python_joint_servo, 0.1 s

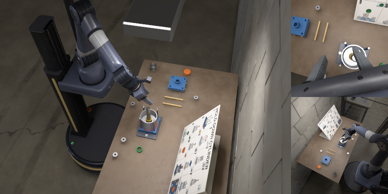R joints 38 23 94 32 55 97, 472 -193 212, 43 23 -88, 48 -88 1, 61. Torso joints 532. Base. Camera 755 -1036 1345, -21 58 -78, 96 27 -5
arm.servo_j([0.657, 0.394, 1.640, 0.566, 0.967, 1.684])
arm.gripper.move(0.061)
torso.move(0.532)
base.move(0.000, 0.000, 0.000)

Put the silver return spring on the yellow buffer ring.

arm.servo_j([0.579, 0.339, 1.742, 0.594, 0.936, 1.644])
arm.gripper.move(0.068)
